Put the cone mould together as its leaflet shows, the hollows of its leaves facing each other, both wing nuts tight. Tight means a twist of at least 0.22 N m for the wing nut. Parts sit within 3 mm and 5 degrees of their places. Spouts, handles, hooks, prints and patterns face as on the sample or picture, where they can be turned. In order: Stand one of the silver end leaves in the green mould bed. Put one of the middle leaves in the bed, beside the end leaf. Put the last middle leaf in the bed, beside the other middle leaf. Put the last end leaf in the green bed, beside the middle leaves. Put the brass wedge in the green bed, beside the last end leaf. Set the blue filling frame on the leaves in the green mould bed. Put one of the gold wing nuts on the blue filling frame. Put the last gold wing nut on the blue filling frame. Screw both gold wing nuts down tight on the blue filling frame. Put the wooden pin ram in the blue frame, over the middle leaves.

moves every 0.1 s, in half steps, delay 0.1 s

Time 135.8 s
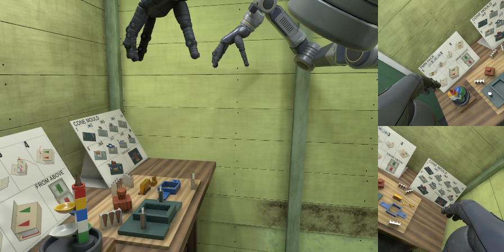C510 R533489512500600500405500531096t515488623i521606624m504606625r487607622l472604602e619482533 L484490388500600500595500469096t515512623i521394624m504394625r487393622l472396602e535482317

B553490513
B553491513
B552491513
B550491513
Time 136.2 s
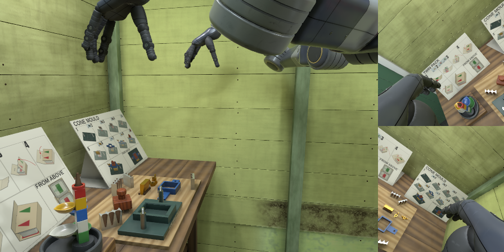C510 R507490520500600500404500527096t515488623i521606624m504606625r487607622l472604602e592482544 L463490394500600500596500473096t515512623i521394624m504394625r487393622l472396602e518482325

B547491512
B544492511
B539493510
B533494509
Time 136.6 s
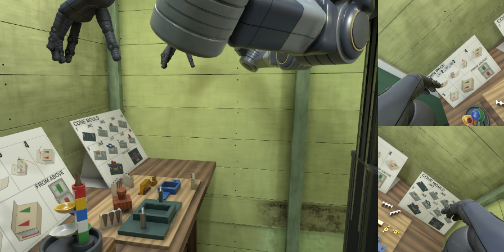C510 R485489525500600500403500524096t515488623i521606624m504606625r487607622l472604602e568482552 L445490397500600500597500476096t515512623i521394624m504394625r487393622l472396602e502482331

B527495507
B521496505
B514497503
B507498502
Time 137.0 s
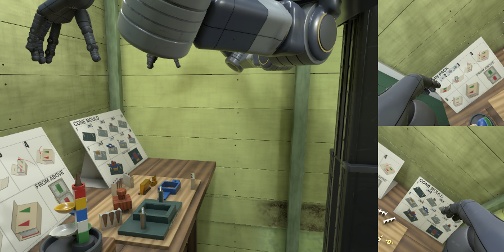C510 R472489527500600500402500522096t515488623i521606624m504606625r487607622l472604602e554482557 L435490399500600500598500478096t515512623i521394624m504394625r487393622l472396602e492482334

hold
hold
hold
hold
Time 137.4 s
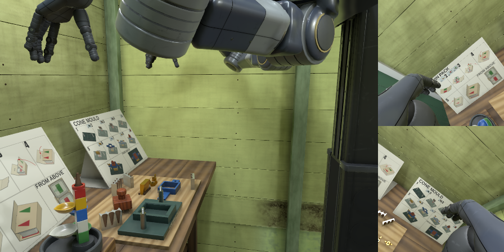C510 R472489527500600500402500522096t515488623i521606624m504606625r487607622l472604602e552482558 L435490399500600500598500478096t515512623i521394624m504394625r487393622l472396602e491482334

hold
hold
hold
hold
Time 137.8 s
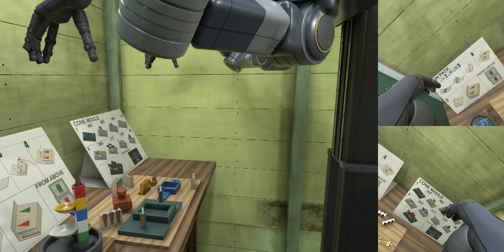C510 R471489527500600500402500522096t515488623i521606624m504606625r487607622l472604602e551482558 L434491399500600500598500478096t515512623i521394624m504394625r487393622l472396602e491482335

hold
Lm500502500
Li498500500m500519499r500511501l500502501
Li496500500m500544485r500542494l502524507
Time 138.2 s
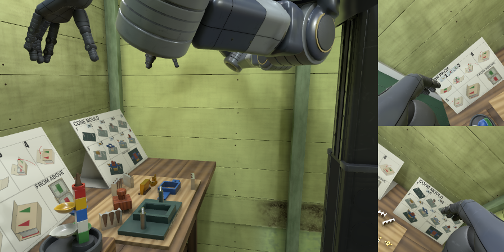C510 R472489527500600500402500522096t515488623i521606624m504606625r487607622l472604602e551482558 L435490399500600500598500478096t515512623i521394624m504395625r487393622l472396602e491482334

Li495500500m501556462r502564467l506554496
Lm502542456r503552448l507562468
Li498500500m502519468r502524453l504539454
hold
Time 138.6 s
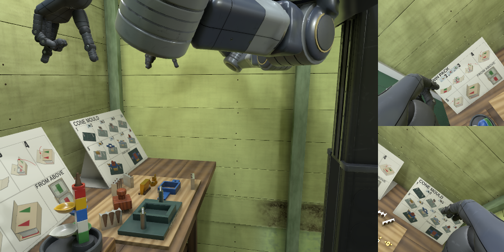C510 R471489527500600500402500522096t515488623i521606624m504606625r487607622l472604602e551482558 L434490399500600500598500478072t515512623i516396624m505455586r490460582l478458588e491482335

Lm501501493l500499483
Lm500500495r500500498
Rm500498500 Lr500500498
Ri498500500m500481499r500489501l500498501 Ll501500499
